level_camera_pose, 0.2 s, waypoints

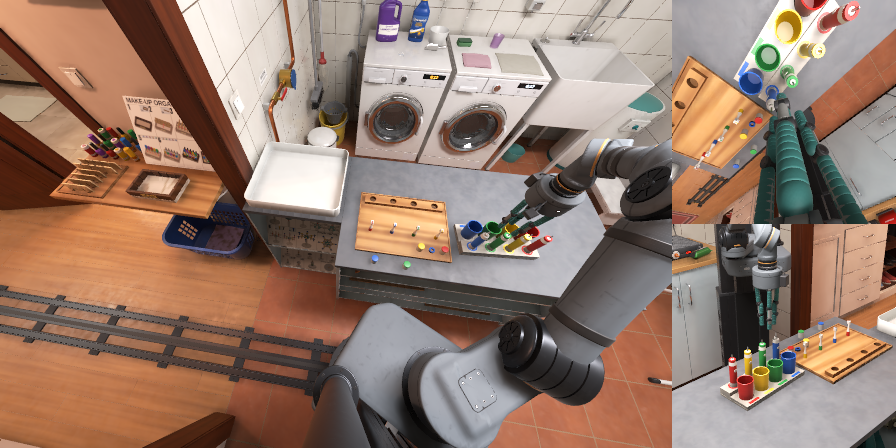R 567 635 357, 2 100 1, 97 -2 -22, 34. Base. Camera 839, 0 87 50, 100 0 0
R642659339502600501597498478034 B500500500

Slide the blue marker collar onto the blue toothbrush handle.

R627664340500600500596500471038
